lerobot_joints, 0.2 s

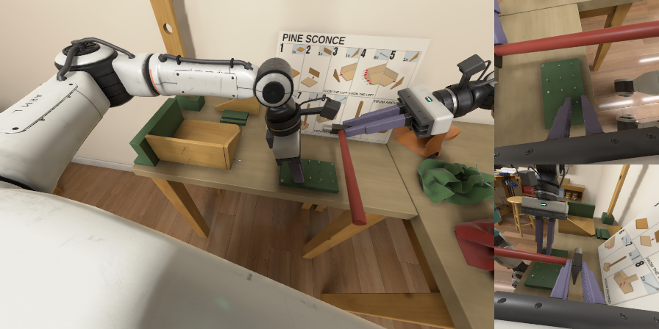R joints 72 32 -55 54 -58 91 -78, 566 -111 122, -15 85 -50, 99 17 0, 21. L joints 91 28 -90 105 92 -67 -4, 433 -18 40, 6 -37 -93, -99 -16 0, 21. Torso joints 293. Base. Head 20 52. Camera 141 26 415, 58 21 -79, 34 -94 0
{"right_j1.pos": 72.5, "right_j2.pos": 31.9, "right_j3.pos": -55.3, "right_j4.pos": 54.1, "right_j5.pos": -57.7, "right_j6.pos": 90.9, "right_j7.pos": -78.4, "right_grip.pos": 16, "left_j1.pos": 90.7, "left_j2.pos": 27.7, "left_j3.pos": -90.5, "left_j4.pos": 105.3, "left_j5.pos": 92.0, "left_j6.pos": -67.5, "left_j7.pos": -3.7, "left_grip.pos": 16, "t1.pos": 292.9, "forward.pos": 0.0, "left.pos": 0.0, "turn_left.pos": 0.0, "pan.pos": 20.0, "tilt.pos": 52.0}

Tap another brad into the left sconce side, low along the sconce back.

{"right_j1.pos": 72.5, "right_j2.pos": 31.7, "right_j3.pos": -55.3, "right_j4.pos": 53.7, "right_j5.pos": -57.5, "right_j6.pos": 91.2, "right_j7.pos": -78.1, "right_grip.pos": 0, "left_j1.pos": 90.7, "left_j2.pos": 27.7, "left_j3.pos": -90.5, "left_j4.pos": 105.3, "left_j5.pos": 92.0, "left_j6.pos": -67.5, "left_j7.pos": -3.6, "left_grip.pos": 0, "t1.pos": 293.0, "forward.pos": 0.0, "left.pos": 0.0, "turn_left.pos": 0.0, "pan.pos": 19.9, "tilt.pos": 52.0}
